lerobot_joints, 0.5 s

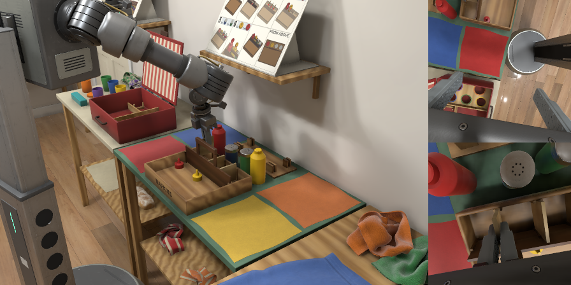R joints 49 39 -72 93 -77 -38 150, 483 -294 112, 14 -4 -99, -28 -96 0, 5. L joints 128 8 -110 124 -46 22 -78, 371 16 475, -5 -17 -98, -95 30 0, 110. Torso joints 921. Base. Camera -640 -1296 842, 68 59 -44, 64 -77 -3
{"right_j1.pos": 49.3, "right_j2.pos": 39.2, "right_j3.pos": -71.7, "right_j4.pos": 92.8, "right_j5.pos": -76.6, "right_j6.pos": -38.0, "right_j7.pos": 149.9, "right_grip.pos": 5, "left_j1.pos": 128.5, "left_j2.pos": 8.5, "left_j3.pos": -110.4, "left_j4.pos": 124.0, "left_j5.pos": -46.1, "left_j6.pos": 22.2, "left_j7.pos": -77.6, "left_grip.pos": 100, "t1.pos": 920.6, "forward.pos": 0.0, "left.pos": 0.0, "turn_left.pos": 0.0}

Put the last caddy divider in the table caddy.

{"right_j1.pos": 48.2, "right_j2.pos": 38.7, "right_j3.pos": -72.0, "right_j4.pos": 90.8, "right_j5.pos": -74.1, "right_j6.pos": -38.5, "right_j7.pos": 147.3, "right_grip.pos": 0, "left_j1.pos": 128.5, "left_j2.pos": 8.5, "left_j3.pos": -110.5, "left_j4.pos": 124.0, "left_j5.pos": -46.1, "left_j6.pos": 22.2, "left_j7.pos": -77.7, "left_grip.pos": 100, "t1.pos": 920.6, "forward.pos": 0.0, "left.pos": 0.0, "turn_left.pos": 0.0}
